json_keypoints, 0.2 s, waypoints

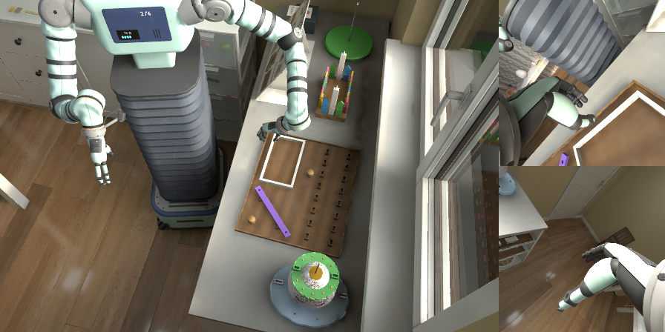R 456 -100 338, 0 0 -100, 100 0 0, 81, tips 13 -10 103, 18 89 104, 3 90 105. L 217 406 112, 0 -1 -100, 33 95 -1, 26, tips 13 -20 104, 18 -58 106, 3 -59 105. Base. Camera 1124 333 1405, -52 -1 -85, 4 100 -3
{"right": {"points": [456.4, -99.6, 457.5, 405.9, -99.9, 337.6, 506.5, -100.0, 337.4], "thumb": [12.7, -10.4, 103.3], "index": [17.8, 89.0, 104.3], "middle": [3.4, 89.6, 105.3]}, "left": {"points": [216.1, 407.4, 231.8, 224.1, 428.1, 111.7, 209.2, 384.9, 111.9], "thumb": [12.6, -20.4, 104.1], "index": [17.7, -58.5, 105.6], "middle": [3.0, -59.0, 105.5]}, "base": [0.0, 0.0, 0.000]}

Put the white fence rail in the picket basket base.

{"right": {"points": [456.3, -99.7, 457.8, 405.8, -99.9, 337.9, 506.4, -99.9, 337.7], "thumb": [12.6, -10.3, 103.3]}, "left": {"points": [230.2, 399.4, 193.1, 237.8, 421.4, 73.2, 222.9, 378.3, 73.0], "thumb": [12.4, -20.2, 104.1], "middle": [3.0, -59.1, 105.5]}, "base": [0.1, 0.0, 0.000]}
